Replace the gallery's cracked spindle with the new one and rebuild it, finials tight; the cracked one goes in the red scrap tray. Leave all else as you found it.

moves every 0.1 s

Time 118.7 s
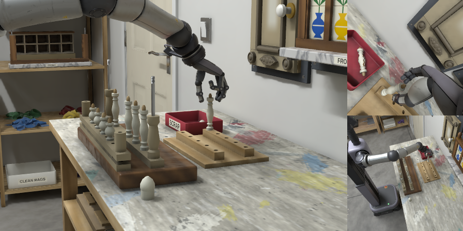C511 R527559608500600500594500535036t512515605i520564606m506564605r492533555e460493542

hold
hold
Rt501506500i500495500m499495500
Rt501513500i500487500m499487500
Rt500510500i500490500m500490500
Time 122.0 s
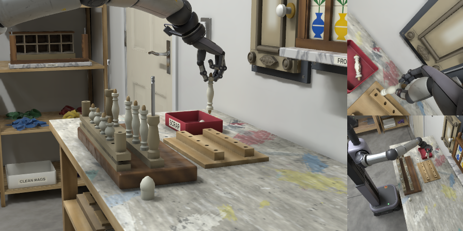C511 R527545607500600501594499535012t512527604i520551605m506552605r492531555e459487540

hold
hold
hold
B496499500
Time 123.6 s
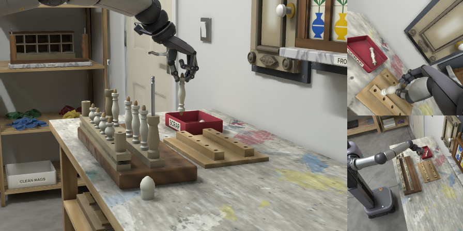C511 R508544596500600500594500535012t512527604i520551605m506552605r492531555e440487529

hold
hold
hold
hold
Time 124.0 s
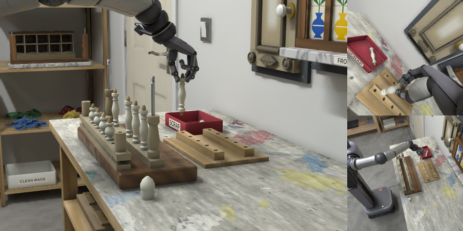C511 R508544596500600500594500535012t512527604i520551605m506552605r492531555e440487529

R480498493
R463497486
R448496479e489476456
R442496477e487479455
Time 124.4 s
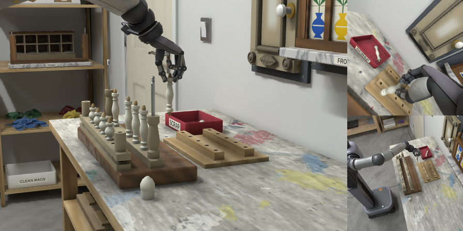C511 R498544592500600500594500535012t512527604i520551605m506552605r492531555e438482522

R441497477e486483457
R443499479e486487462
R448502481e488492467
R454506484
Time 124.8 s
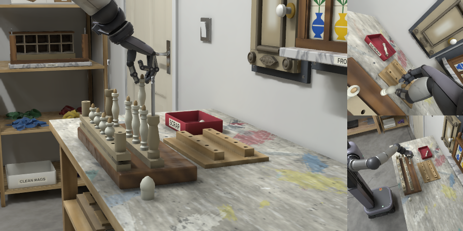C511 R480544585500600500594499535012t512527604i520551605m506552605r492531555e434478509

R459509486
R464510488
R474508492
hold
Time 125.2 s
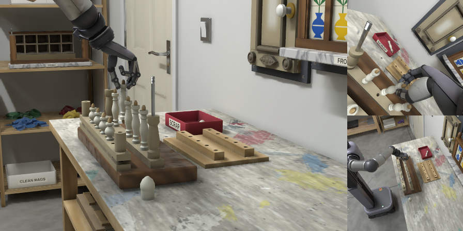C511 R470547581500600500594500535012t512527604i520551605m506552605r492531555e432477503

hold
hold
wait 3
R498503501500500499500
R498507502499500498500
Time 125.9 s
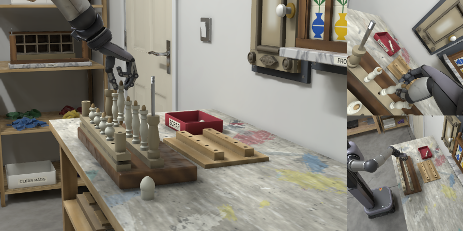C511 R469547581500600500594500535012t512527604i520551605m506552605r492531555e432477503

R498511502
R499511502499500498500
R499510501
R499509501
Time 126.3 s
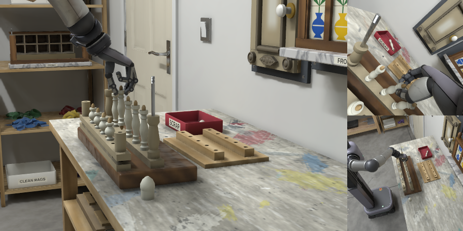C511 R469551581502600499594498535012t512527604i520551605m506552605r492531555e433478504

R499508501
R499507501
R499507501
R499506500
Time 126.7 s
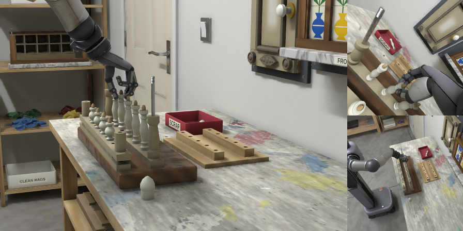C511 R469553581502600499594498535012t512527604i520551605m506552605r492531555e433479505

R499505500
hold
hold
hold
hold
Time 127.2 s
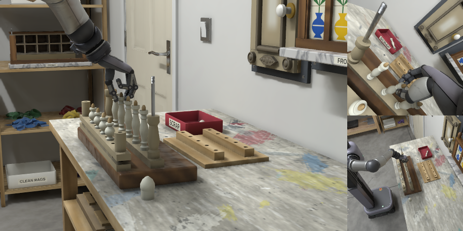C511 R469555581502600499594498535012t512527604i520551605m506552605r492531555e434480505

hold
R499500502
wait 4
Rt501507498i499497499m500496499r500499501
Rt500501500i500499500m500499500r500500499
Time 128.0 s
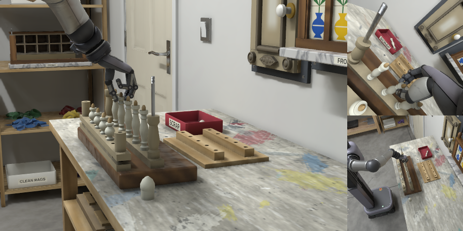C511 R469555581502600499594498535012t512527604i520552605m506552605r492531555e434480505

Rt500499500i500501500m500502500r500500499
Rt500498500i500503500m500503500
Rt500497500i500504500m500504500
Rt500492500i500508500m500508500r500501501
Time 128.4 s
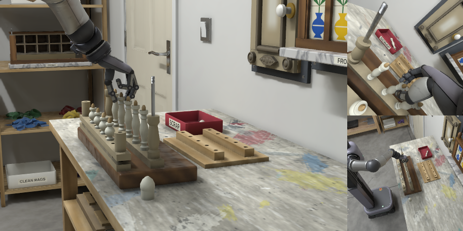C511 R469555581502600499594498535019t512524604i520555605m506556605r492531554e434480505

Rt501489500i500510500m500510500r500502501
hold
Rr500502501
Rt500498500m499501500
hold
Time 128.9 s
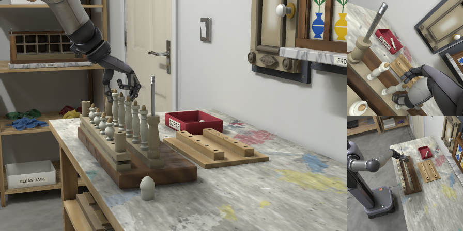C511 R469555581502600499594498535038t513514604i520564605m505565605r492533556e434480505

hold
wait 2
R499493501
R499484501
R497474497499500499500
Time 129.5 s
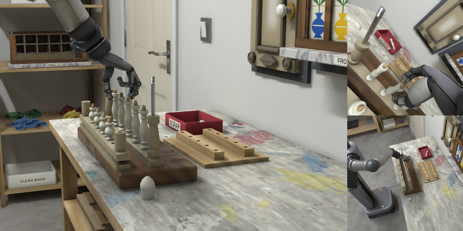C511 R469552581502600499594498535039t513513604i520564605m505565605r492534556e433479505

R493470492498500499500
R486473480495500499500e486490480
R477482467492501498500e484495474
R471493457489501498500
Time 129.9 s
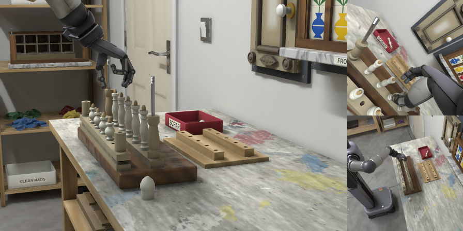C511 R466545576504600495594498534039t513513604i520564605m505565605r492534556e430476499

R468503453487501497500
R473516460489501498500
R484531475
R494535488
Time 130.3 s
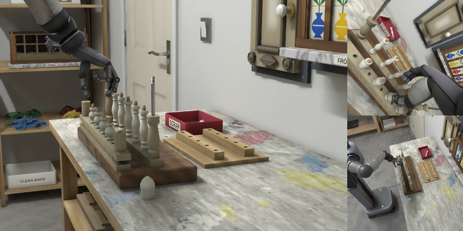C511 R458550561507598483594499533039t513513604i520564605m505565605r492534556e426477491

R499527497498500500500
hold
hold
hold
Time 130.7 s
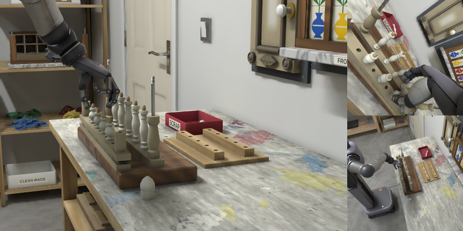C511 R458555561507598482594500534039t513513604i520564605m505565605r492534556e428479493

hold
hold
R502514501
R503529501
R503538501
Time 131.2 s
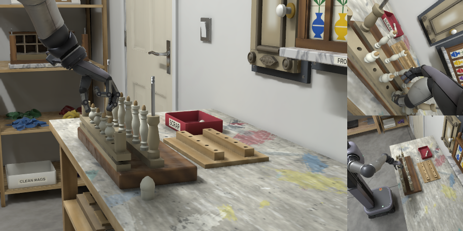C511 R458559561506598482594500533039t513513604i520564605m505565605r492534556e429480494

R503537502
R501532501
R500527501e509516507
R499518501
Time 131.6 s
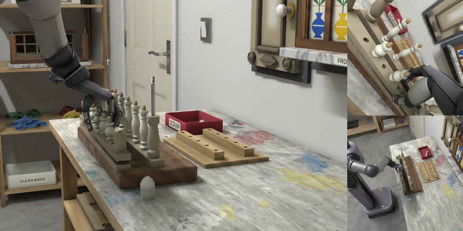C511 R459570561506598482594500533039t513513604i520564605m505565605r492534556e433485498

hold
hold
hold
hold
Rt500506500i500496500m500495500
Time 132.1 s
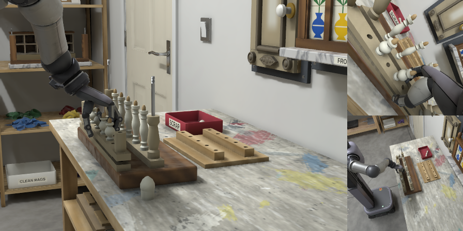C511 R459572561507598482594500533039t513513604i520564605m505565605r492534556e433487498

R500500500
Rt500505500i500495500m500495500
Rt500504500i500496500m500495500
R499500501t500499500i500496500m500495500
Rt499500500i499500500m500499500
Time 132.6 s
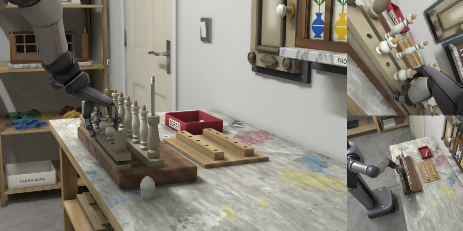C511 R460573561507598482594500533028t513517605i520558605m505558606r492534556e433487498

R499500501t500509498i499497499m500497498r500500499
Rt502519495i499494498m500494497r500500497
Rt503524492i499490497m500490496
Rt502522493r500500497
Ri499489497m500489496r500499499
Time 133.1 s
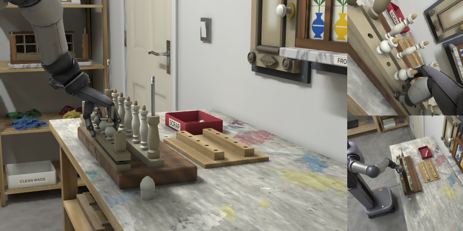C511 R459573561506598482594500533025t513521604i520558605m505558605r492534552e433487498

Rr500498501
hold
Rr500498502
Rr500498502
Rr500498502
Rr500498502
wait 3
R499494501
